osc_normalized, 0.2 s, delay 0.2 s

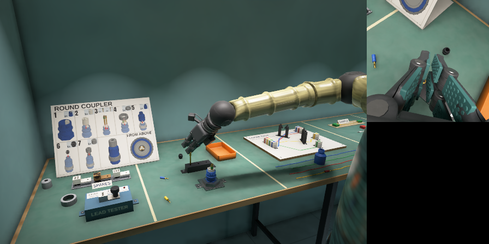R 790 -232 107, 69 6 -73, 8 -100 0, 7. Camera 127 358 496, 72 -62 -31, -65 -76 -2

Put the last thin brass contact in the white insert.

[-0.140, 0.068, 0.156, 0.005, 0.003, 0.119, 1.00]
